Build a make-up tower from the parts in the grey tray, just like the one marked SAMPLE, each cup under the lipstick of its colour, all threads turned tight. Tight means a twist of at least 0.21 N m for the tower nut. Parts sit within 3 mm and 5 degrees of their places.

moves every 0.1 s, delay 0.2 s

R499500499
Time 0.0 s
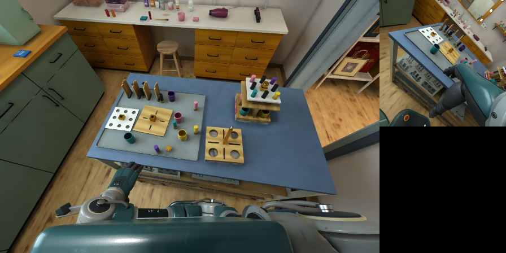C560 R442643273500600501499499600096t515488623i521606624m504606625r487607622l472604602e514631240 E499559

hold
Ri501500500r500489501l500498501
R498502498i502500500m501500500r500458494l502476507
Rm502500500r502436467l506446496
Rm502500500r503448447l507438468
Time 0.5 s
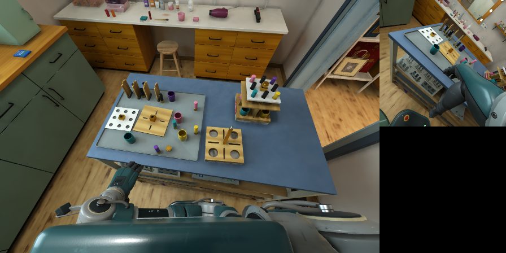C560 R442643273500600500499500600096t515488623i522605624m504606625r487591622l472598605e514631240 E499559

Ri501500500r502476456l504462454
Rl502488463
Rl500500484
Ri500498501r500501495l501500494
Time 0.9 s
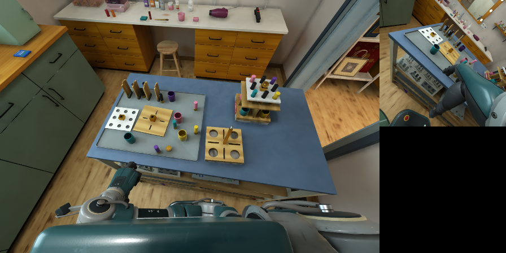C560 R442643273500600500499500600096t515488623i524605624m506606625r490539571l478539563e514631240 E499559

R501498501t500506501i500491501m500494500
R505492506t500511501i500486501m500488500e514502516
R512492516t500511501i500488500m500488500e522500533
R520498527t500513500i500490499m500488500e534498548
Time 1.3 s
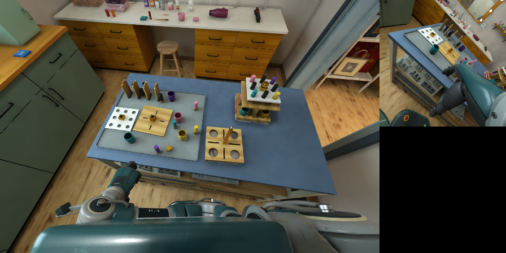C560 R443641275500600500499500600090t515493624i524596626m506600625r490540566l479539559e514631242 E499559

R527503536t500513500i500490500m500488500e544497547
R531504541t500511500i500495500m500489500e547498535
R532503541t500506500i500495500m500495500e548498525
R532503542t500501500i500499500
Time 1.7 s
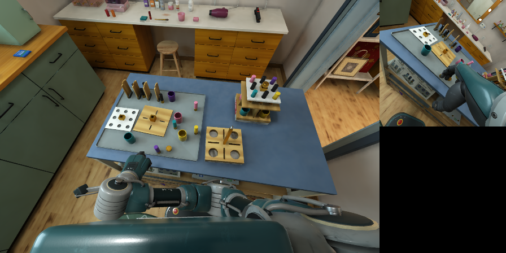C560 R454641289500600500499500600061t515509624i524584625m506585625r490540566l479539559e525630257 E499559

R532504543t500510499i500493499m500496499r500500498l500501499
R532504543t500501500i500499500m500498500r501500500l500501500
R532504543t500508500i500496500m500495500r500500499l500500499
R532504543500500499500t500496500i500503500m500501500r500500501l500500501e545488516
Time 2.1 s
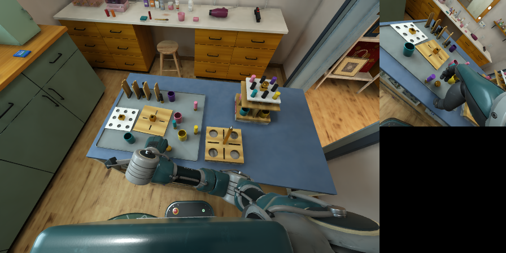C560 R468642307500600500499500600050t515516624i523579625m506581625r490540565l479539559e539629263 E499559

R532506543t500497500i500502500e544487515
R532507542e541487512
R527514535e536490506
R519524526e530492500
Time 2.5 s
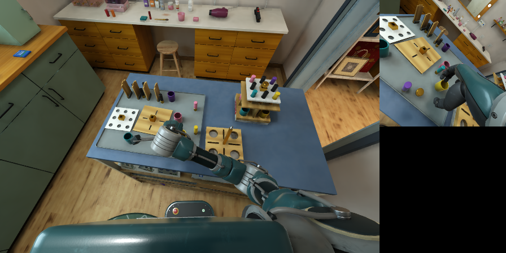C560 R484644327500600500499500600054t515512624i524582625m506582625r490540566l478539560e551625269 E499559

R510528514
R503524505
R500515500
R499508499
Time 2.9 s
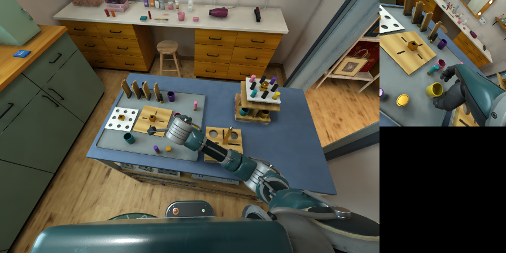C560 R489653333500600500499500600055t515512624i524582625m506582625r490540566l478539560e557624267 E499559

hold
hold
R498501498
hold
